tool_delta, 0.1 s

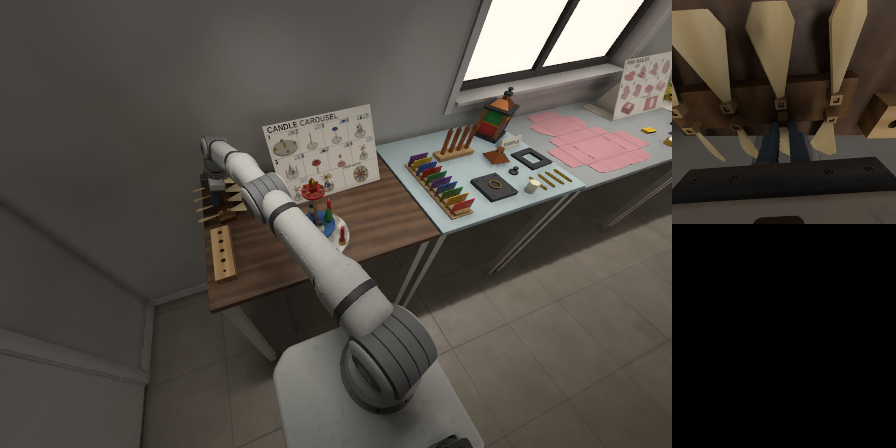R -457 685 667, -30 94 -15, 45 0 -89, 11. Base. Camera 728, 0 78 63, 100 0 0

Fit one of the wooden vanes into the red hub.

R500501500500500500495 B500500500
